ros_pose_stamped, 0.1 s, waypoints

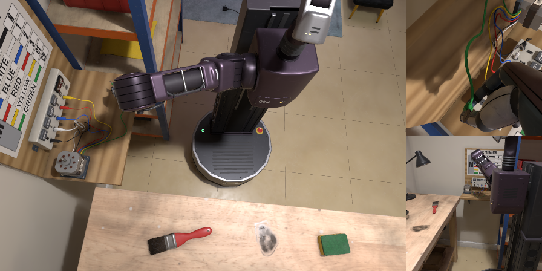R 14 -552 78, -69 -62 -38, 72 -63 -28, 0, tips 13 31 105, 13 50 106, 6 37 56, -8 35 50, -18 34 45. Base. Camera 522 -292 998, -32 6 -94, 2 100 6
pose: {position: {x: 0.0143, y: -0.5523, z: 0.0777}, orientation: {x: 0.721, y: 0.414, z: -0.542, w: 0.116}}
gripper: {position: 0.0001}
thumb: {thumb_x: 0.0134, thumb_y: 0.0307, thumb_z: 0.1049}
index: {index_x: 0.0134, index_y: 0.0497, index_z: 0.1058}
middle: {middle_x: 0.0056, middle_y: 0.0371, middle_z: 0.0558}
ring: {ring_x: -0.0081, ring_y: 0.0352, ring_z: 0.0497}
little: {little_x: -0.0183, little_y: 0.0340, little_z: 0.0451}
base: {forward: 0.0000, left: 0.0000, turn_left: 0.000}

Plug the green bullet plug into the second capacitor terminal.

pose: {position: {x: 0.0167, y: -0.5810, z: 0.0830}, orientation: {x: 0.659, y: 0.508, z: -0.534, w: 0.150}}
gripper: {position: 0.0000}
thumb: {thumb_x: 0.0134, thumb_y: 0.0398, thumb_z: 0.1017}
index: {index_x: 0.0146, index_y: 0.0403, index_z: 0.1029}
middle: {middle_x: 0.0055, middle_y: 0.0372, middle_z: 0.0553}
ring: {ring_x: -0.0081, ring_y: 0.0356, ring_z: 0.0482}
little: {little_x: -0.0176, little_y: 0.0341, little_z: 0.0446}
base: {forward: 0.0000, left: -0.0001, turn_left: 0.000}
